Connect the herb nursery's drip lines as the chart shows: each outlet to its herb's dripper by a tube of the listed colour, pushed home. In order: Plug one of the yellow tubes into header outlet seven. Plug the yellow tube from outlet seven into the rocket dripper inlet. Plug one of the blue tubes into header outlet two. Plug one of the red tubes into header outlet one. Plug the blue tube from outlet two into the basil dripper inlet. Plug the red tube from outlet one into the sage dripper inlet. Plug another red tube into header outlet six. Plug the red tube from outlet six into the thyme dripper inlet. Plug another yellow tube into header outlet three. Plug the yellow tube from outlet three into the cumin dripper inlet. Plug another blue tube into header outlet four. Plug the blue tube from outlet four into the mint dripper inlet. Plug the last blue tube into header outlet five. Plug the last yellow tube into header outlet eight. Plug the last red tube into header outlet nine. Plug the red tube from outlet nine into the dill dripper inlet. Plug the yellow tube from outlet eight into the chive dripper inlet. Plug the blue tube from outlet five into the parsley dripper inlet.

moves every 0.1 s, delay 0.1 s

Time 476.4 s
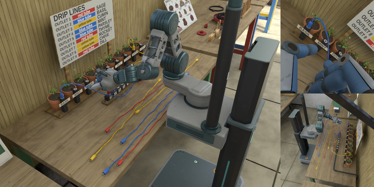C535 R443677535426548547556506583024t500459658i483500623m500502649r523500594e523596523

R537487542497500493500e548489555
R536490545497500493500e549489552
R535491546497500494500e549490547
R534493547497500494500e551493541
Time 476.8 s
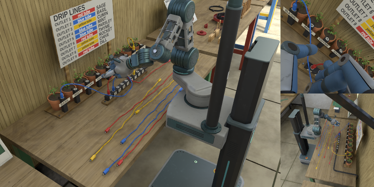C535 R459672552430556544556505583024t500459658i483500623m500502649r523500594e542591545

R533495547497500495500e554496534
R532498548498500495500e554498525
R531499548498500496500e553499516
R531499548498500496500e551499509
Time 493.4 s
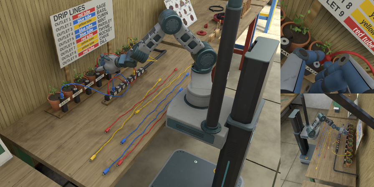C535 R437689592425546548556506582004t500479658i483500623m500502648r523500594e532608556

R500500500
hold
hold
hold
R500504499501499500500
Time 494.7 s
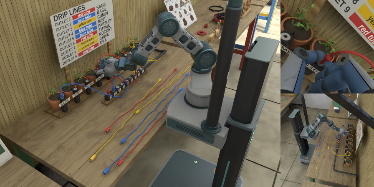C535 R436694592425545548556504583004t500479658i483500623m500502648r523500594e529611556

R500503500
hold
hold
hold
hold
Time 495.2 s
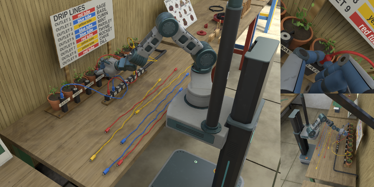C535 R436695593425545548556504583004t500479658i483500623m500502648r523500594e528612556

R501504499
R501507499
R500510499
R500512499
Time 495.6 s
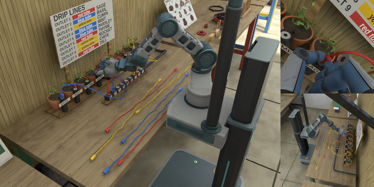C535 R436695593425545548556504583004t500480658i483500623m500503649r523500594e528612555

R500511499
hold
R500502499
R500498500
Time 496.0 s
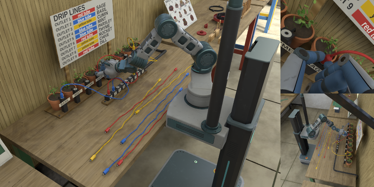C535 R436697592424544548555504583004t500481658i483500623m500503649r523500594e527613555

R500497500
hold
hold
R500501500501500501500
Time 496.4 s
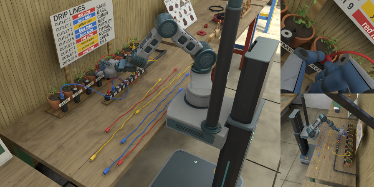C535 R436697592425546548555504583004t500481658i483500623m500503649r523500594e528612555

R500503499502500502500
R501505499501500502500
R501505499500500502500
R500505500498500500500
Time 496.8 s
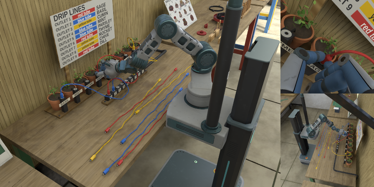C535 R436697592424542549555504583004t500481658i483500623m500503649r523500594e527614555

R499504501496500497500
R499504501497500495500
R498504500499500494500
R499505500503500496500
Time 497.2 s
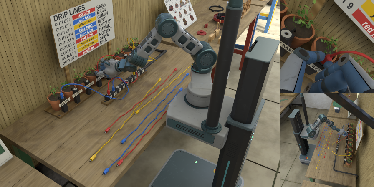C535 R436697592425546547555505583004t500481658i483500623m500503649r523500594e527612556

R499506499504500499500
R500507499502500501500
R500509500498500501500
hold
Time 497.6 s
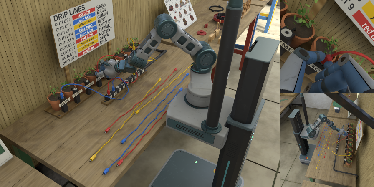C535 R436697592425544549555502583004t500481658i483500623m500503649r523500594e526613555

R500507500
R500504500
R500500500
hold
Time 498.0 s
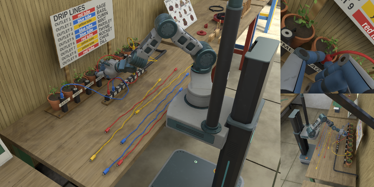C535 R436697592425545548555503583004t500481657i483500623m500503649r523500594e527613555

R500500500
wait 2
Rt500493498m500499500
Rm500500499
Rt500493498m500501500
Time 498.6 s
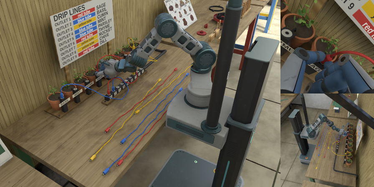C535 R436697592425546548555503583004t500480657i483500623m500503649r523500594e527612555

R499500500t500491498
Rt500486501m500499500
Rt500487502m500499500
Rt500491503
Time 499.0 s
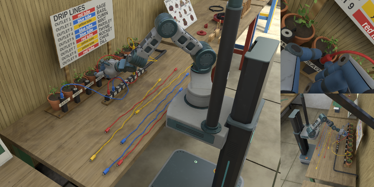C535 R436697592425546548555503583017t500468655i483500623m500504649r523500594e527612555

Rt500497502
hold
hold
hold
R505498496
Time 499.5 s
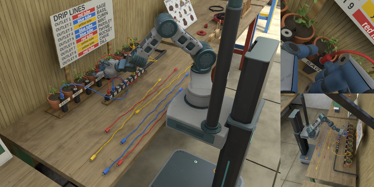C535 R436697592425546548555503583025t500460658i483500623m500504649r523500594e527612555

R513496491
R522492486
R528488482
R534483478t500499499
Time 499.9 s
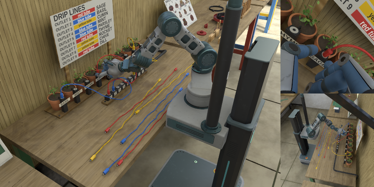C535 R443694588425546548555503583024t500460658i483500623m500503649r523500594e531610553

R537477475
R540473474t500499500
R540472475e539477491
R540470475e539477496
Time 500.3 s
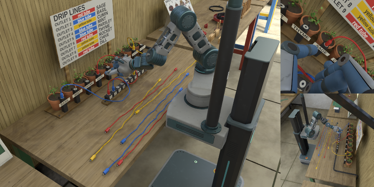C535 R459684577425546548555504583025t500459657i483500623m500503649r523500594e546602548

R538470475e532476504
R531474479e518480512
R516485490e505488512
R504495497
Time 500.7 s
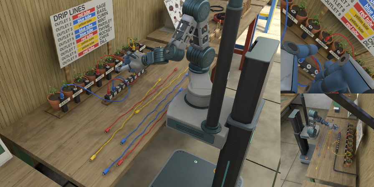C535 R473673568424546547554504584025t500459658i483500623m500503649r523500594e559592549

R501499500
hold
hold
B499500500
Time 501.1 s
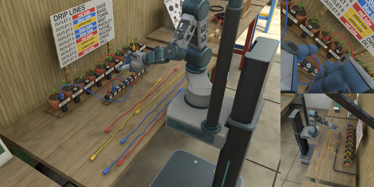C535 R474673568425546548555503583025t500459658i483500623m500503649r523500594e559591551

B490500500
B476500500
B466500500
B466500499
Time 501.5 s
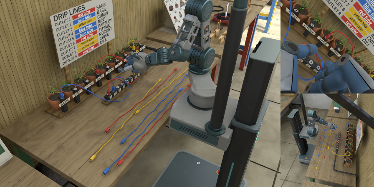C535 R479673564425546548555503583025t500459658i483500623m500503649r523500594e563591548

B476500499
hold
hold
hold
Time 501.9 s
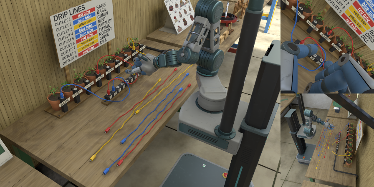C535 R487672560425546548555503583025t500459658i483500623m500503649r523500594e572591542

hold
R502501507503499494500 B500500500
R502503517506498487500e510497512
R503504526509496480500e513498514
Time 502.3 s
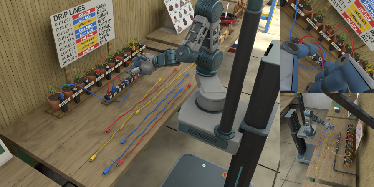C535 R487673562428549549555497584025t500459658i483500623m500503649r523500594e572591544

R505504530510495477500e511498514
R505503531510494475500
R507502532510494474500
R509500532509493474500
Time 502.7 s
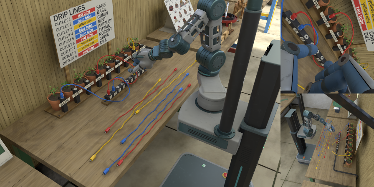C535 R489675575443563553543468585025t500459658i483500623m500503649r523500594e576590549

R511499532508492473500
R514499533506491473500
R515499532505490474500
R517499532504490474500
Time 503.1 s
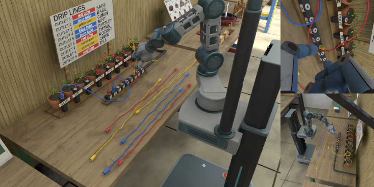C535 R495675589464576554516448584025t500459658i483500623m500503649r523500594e576589553

R519499532503490473500
R520499532502489473500
R522500532501489474500
R524500531499489474500
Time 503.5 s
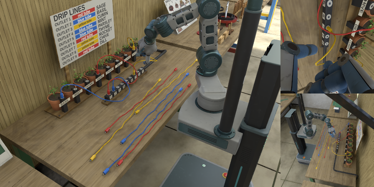C535 R503675602486584553481445582025t500459658i483500623m500503649r523500594e573589554

R526500531498489474500
R526501531496488474500
R528502530495488475500
R529504530494488475500
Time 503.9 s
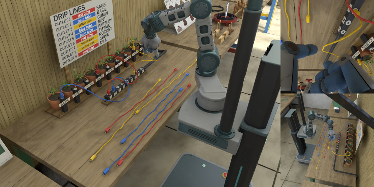C535 R515676615509587549450462578025t500459658i483500623m500503649r523500594e566591558

R531506530493488475500
R532510529491488475500
R532516528490488476500
R532525527489489478500
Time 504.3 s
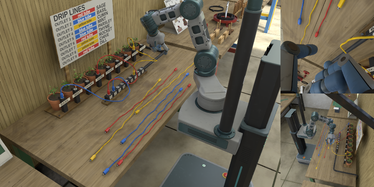C535 R529679627532585541429493570025t500459658i483500623m500503649r523500594e557594564

R532533525489490479500
R530538524489490481500
R528541521489491482500
R523542517491493486500
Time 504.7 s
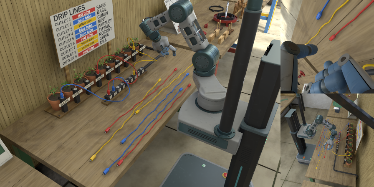C535 R542693638551579533422526557025t500459658i483500623m500503649r523500594e546601574

R516542512494495490500
R508535506497497495500e489524515
R502527502
R501515500
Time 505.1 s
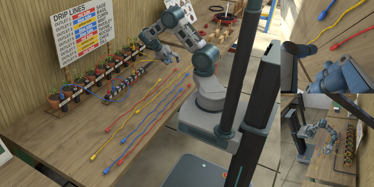C535 R549709642560575530424541550025t500459658i483500623m500503649r523500594e538613584

hold
hold
hold
hold
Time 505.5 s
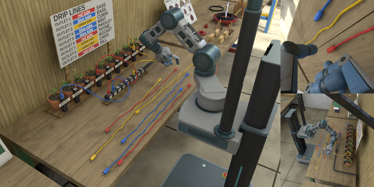C535 R549711642559575530423541550025t500459658i483500623m500503649r523500594e538615585

Rm500491495
hold
Rm500491495
hold
Rm500497498
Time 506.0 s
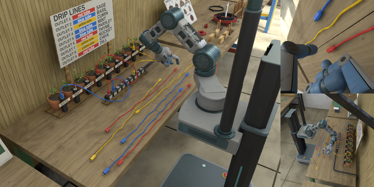C535 R549711642559575530423540549018t500459658i483500622m500496645r523500594e538615585

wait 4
R502511504500498500500
R504521507500497500500
R505525508500497499500
R503522506
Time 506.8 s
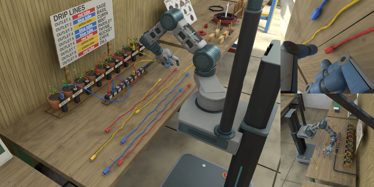C535 R550715643558575531422541548017t500459658i483500622m500495645r523500594e537617586

R501519503
R500516501
R500510500500499501500
hold
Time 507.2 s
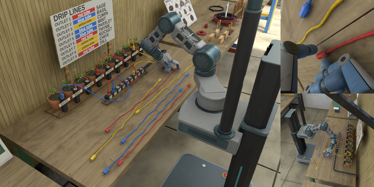C535 R550724645559574532422541547017t500459658i483500622m500495645r523500594e535622589

Rm500498498
Rm500497497
Rm500496497
Rm500495496
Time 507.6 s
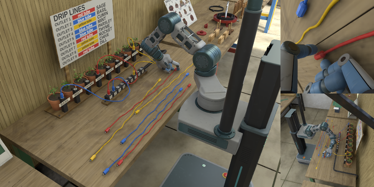C535 R550725645558575533421541546016t500459658i483500622m500494644r523500594e535622589

Rm500494496
Rt500508503m500499500
Rm500497498
Rt500509502m500496497
Rt500514498m500495495
Rt500515497
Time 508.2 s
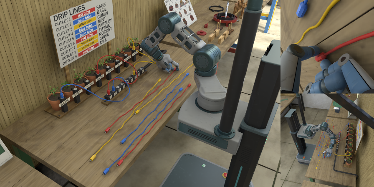C535 R550724645558575533421541546010t500465661i483500622m500494644r523500594e535622589

Rt500515497m500496497
Rm500495496
Rm500494495
Rm500492494
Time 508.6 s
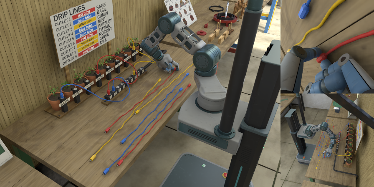C535 R551724645559574532422542546006t500470661i483500622m500494644r523500594e535622589

Rm500491492
hold
Rm500491492
hold
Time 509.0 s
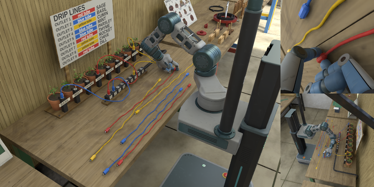C535 R551724645559574532422542546005t500470661i483500622m500494644r523500594e535623589

R498501501
R498492501
R499480501m500491491
R501466500m500491491
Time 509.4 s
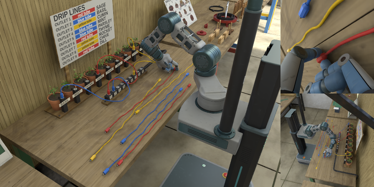C535 R550723645558575533421541546005t500471661i483500622m500494644r523500594e535622589

R500461500m500491492
R500474500
R500491500m500492494
hold
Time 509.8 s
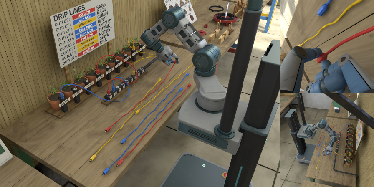C535 R550710645557575533421540546005t500471661i483500622m500495644r523500594e540613585

Rm500492495
hold
hold
R500500500t500518493m500496497
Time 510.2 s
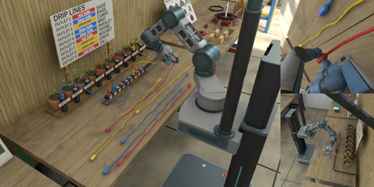C535 R550710645558575533421541546005t500472661i483500622m500495645r523500594e539613585

Rt500522491m500494495
Rm500492493
Rt500522490
hold
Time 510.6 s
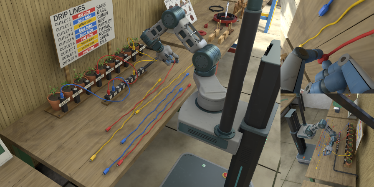C535 R550710645558575533421541546004t500475661i483500623m500498646r523500594e539613585

Rm500490492
hold
hold
hold
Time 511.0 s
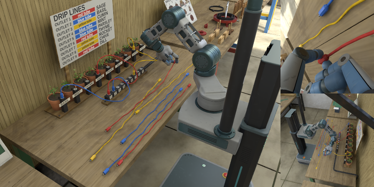C535 R550710645558575533421541546004t500476660i483500623m500499646r523500594e539613585

R498493495500505505500
R496486489500509511500
R495480483499513516500
R494477480499516519500
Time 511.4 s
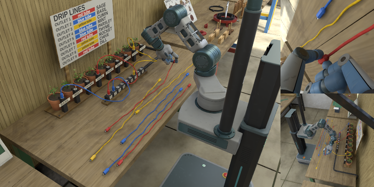C535 R549707643554579530421535551004t500476660i483500623m500499646r523500594e543610584

R492475479499518521500
R492476478498519522500e548477483
R490478477498518523500
R488480478498518523500
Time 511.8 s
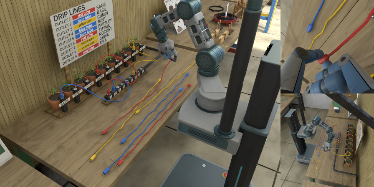C535 R546698634535592518429513569004t500476660i483500623m500499646r523500594e560599577

R484483478498518522500
R482486478498518522500
R480489477498518523500
R478492477498518523500
